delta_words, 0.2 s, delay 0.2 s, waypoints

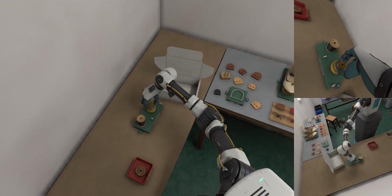R -28 1164 782, 0 100 0, -96 0 -29, 26, tips 14 26 125, 24 67 125, 6 66 125, -10 40 66, -21 39 59. Base. Camera 2051, -3 82 58, 100 4 0

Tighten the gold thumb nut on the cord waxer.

R right 3 away 1 cw 30 close 17t503523493i498489497m499488495r500500496l501501496 B500500500
